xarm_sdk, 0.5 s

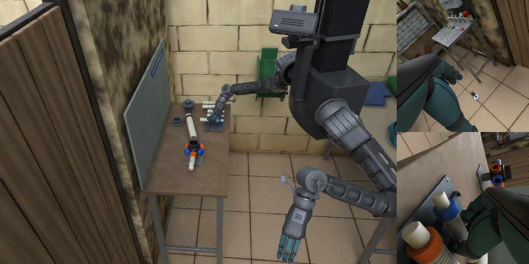R 353 -598 838, 57 -16 -81, 29 96 1, 21, tips 15 28 124, 21 65 125, 4 64 125, -12 60 122. L 345 529 1163, 5 1 -100, -60 -80 -3, 96, tips 15 12 123, 21 -106 124, 4 -106 125, -13 -107 122. Base. Camera 679 1019 2054, -11 -77 -62, -98 18 -4
right.set_servo_cartesian([352.5, -598.2, 837.9, 179.4, 36.4, 163.0])
right.set_gripper_position(187)
right.move_thumb(15.2, 28.4, 123.9)
right.move_index(20.7, 64.7, 125.4)
right.move_middle(3.6, 64.3, 125.1)
right.move_ring(-12.2, 59.7, 121.7)
left.set_servo_cartesian([344.8, 528.8, 1162.7, -178.0, -2.0, -37.0])
left.set_gripper_position(850)
left.move_thumb(15.0, 12.0, 123.1)
left.move_index(21.1, -105.6, 124.2)
left.move_middle(4.0, -106.2, 125.3)
left.move_ring(-12.6, -106.9, 121.5)
base.move(0.0, 0.0, 0.0)

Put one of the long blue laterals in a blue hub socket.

right.set_servo_cartesian([384.7, -565.8, 913.2, 181.3, 36.7, 166.6])
right.set_gripper_position(54)
right.move_thumb(16.9, 44.5, 119.7)
right.move_index(20.7, 54.7, 122.4)
right.move_middle(4.6, 58.3, 123.1)
right.move_ring(-12.2, 59.5, 121.7)
left.set_servo_cartesian([344.7, 528.8, 1162.8, -178.0, -2.0, -37.0])
